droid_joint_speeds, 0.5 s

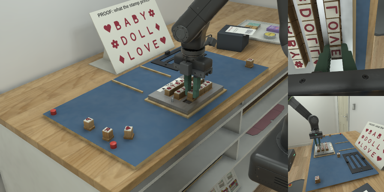R joints -11 29 112 0 39 105, 422 6 56, 0 0 -100, -100 5 0, 19. Torso joints 459. Camera -111 864 604, 57 -67 -48, -77 -63 -4

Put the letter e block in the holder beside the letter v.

[0.00, 0.02, 0.01, 0.00, -0.03, -0.01, 0.69, 0.000]
